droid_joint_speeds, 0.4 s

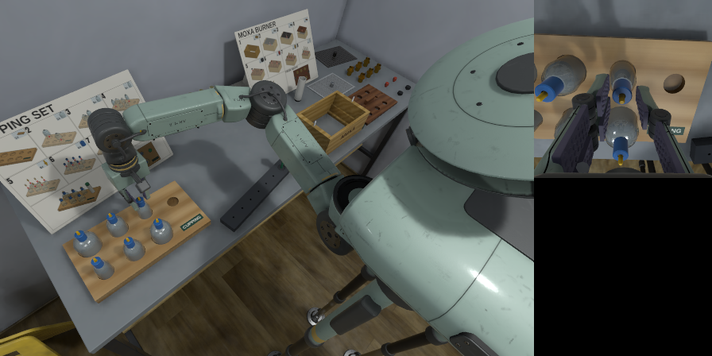R joints 12 106 -86 91 -74 94 -102, 664 311 929, 0 0 -100, 5 -100 0, 28. Torso joints 619. Base. Camera 164 408 1610, 39 -48 -79, -68 -73 11

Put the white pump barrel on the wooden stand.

[0.23, 0.19, 0.19, -0.02, 0.19, 0.17, -0.11, 0.62, 0.000, 0.000, 0.000, 0.000]
